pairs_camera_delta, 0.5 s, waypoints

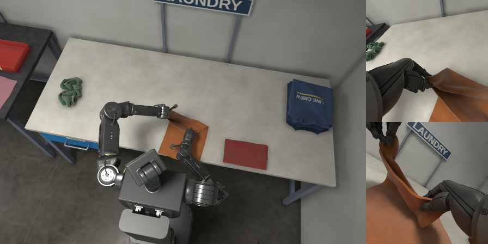R 32 58 1773, 6 -21 98, 36 -91 -21, 1, tips 14 32 106, 22 45 106, 3 46 107, -11 38 103, -23 40 92. L -103 -45 1734, 31 43 85, 60 60 -52, 0, tips 12 -36 105, 23 -42 106, 3 -38 104, -10 -38 102, -23 -40 92. Base. Camera 2467, 2 -45 -89

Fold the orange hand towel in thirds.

R: position x=+15 y=-8 z=-11 rotation rx=-3.0 ry=-0.7 rz=-6.4 grip=-1 thumb thumb_x=+1 thumb_y=+30 thumb_z=-13 index index_x=-6 index_y=-15 index_z=-6 middle middle_x=+1 middle_y=-12 middle_z=-5 little little_x=+0 little_y=+0 little_z=+0 | L: position x=+0 y=+0 z=+0 thumb thumb_x=+3 thumb_y=-21 thumb_z=-9 index index_x=-6 index_y=+11 index_z=-5 middle middle_x=+1 middle_y=+3 middle_z=-2 ring ring_x=+0 ring_y=+0 ring_z=+0 little little_x=+0 little_y=-1 little_z=+0 | base forward=+0 left=+0 turn_left=+0.0
